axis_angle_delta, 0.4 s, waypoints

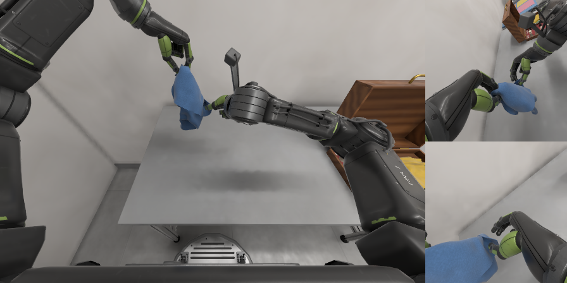R 512 1 243, 46 71 -53, 70 -66 -28, 24, tips 15 28 124, 24 67 125, 6 67 125, -10 40 66, -21 39 59. L 525 92 353, 3 -4 -100, -47 88 -5, 0, tips 17 -44 122, 24 -56 125, 5 -54 124, -10 -43 56, -22 -42 51. Base. Head 0 49. Camera 101 0 530, 66 0 -75, 0 -100 0

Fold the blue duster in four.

right position: 0.4 0.8 -0.4; rotation: 0.62 -0.47 -0.63 0.1; gripper: 2.4; thumb: 0.0 -0.1 0.1; index: 0.0 0.0 0.1; middle: 0.0 0.0 0.1; ring: 0.0 0.0 0.1; little: 0.0 0.0 0.0
left position: 0.0 -0.1 0.1; thumb: 0.1 -1.7 -0.8; index: -0.3 1.3 -0.5; middle: 0.0 0.8 -0.4; ring: 0.0 0.0 0.0; little: 0.0 0.0 0.0
base: 0.0 0.1 0.0
head: 0.2 0.0
